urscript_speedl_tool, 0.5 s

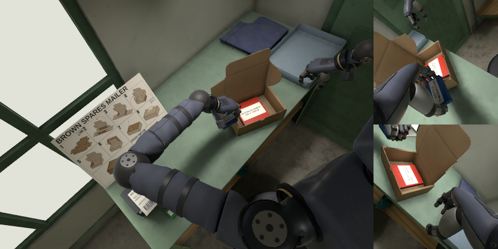R 394 761 594, -2 100 -1, -83 -1 56, 29, tips 14 17 124, 16 77 126, 6 43 74, -10 40 66, -22 39 59. L 55 786 471, 0 100 0, -87 0 -49, 65, tips 16 -6 124, 21 -86 126, 4 -86 125, -13 -86 122, -28 -82 109. Camera 1712, -12 86 50, 99 14 0

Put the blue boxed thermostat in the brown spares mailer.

speedl(in_tool([0.000, 0.000, 0.000, 0.00, 0.00, 0.00]), a=5) # right
rq_move(179) # right
set_thumb([0.000, 0.000, 0.000]) # right
set_index([0.000, 0.000, 0.000]) # right
set_middle([0.000, 0.000, 0.000]) # right
set_ring([0.000, 0.000, 0.000]) # right
set_little([0.000, 0.000, 0.000]) # right
speedl(in_tool([-0.061, -0.212, 0.018, -0.01, 0.00, 0.25]), a=5) # left
rq_move(122) # left
set_thumb([0.000, 0.000, 0.000]) # left
set_index([0.000, 0.000, 0.000]) # left
set_middle([0.000, 0.000, 0.000]) # left
set_ring([0.000, 0.000, 0.000]) # left
set_little([0.000, 0.000, 0.000]) # left
